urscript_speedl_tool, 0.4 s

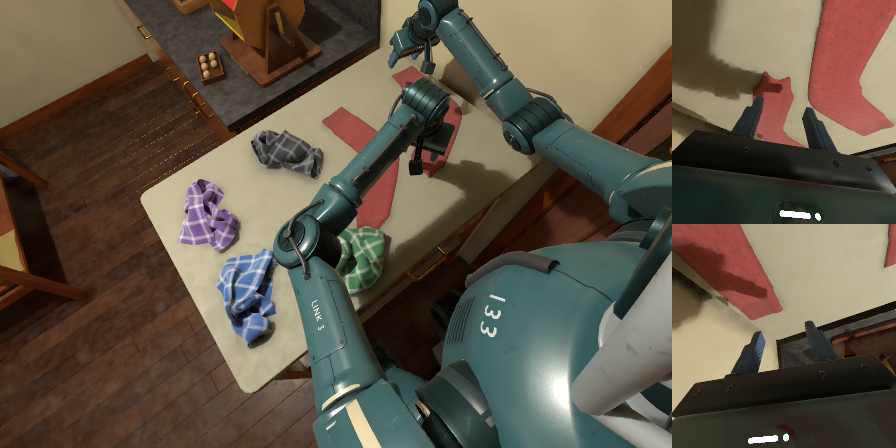R 126 573 756, -20 86 47, -92 0 -39, 57. L 136 582 456, 13 95 29, -90 -1 44, 56. Base. Camera 1505, -8 90 43, 100 9 0

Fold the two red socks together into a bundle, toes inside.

speedl(in_tool([0.021, -0.072, 0.089, 0.00, 0.02, 0.04]), a=5) # right
rq_move(132) # right
speedl(in_tool([-0.042, -0.013, 0.091, -0.02, 0.00, 0.01]), a=5) # left
rq_move(138) # left
set_base([0.000, 0.000, 0.000])
